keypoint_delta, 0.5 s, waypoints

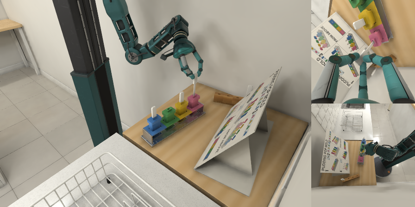R 143 429 792, 35 81 -46, 44 30 85, 13, tips 0 -19 152, 7 4 147, -15 9 152. Base. Camera 1549, -3 59 81, 100 5 0

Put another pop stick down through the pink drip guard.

R500531500506504511495496489t500508496i500500500m508492496 B500500500
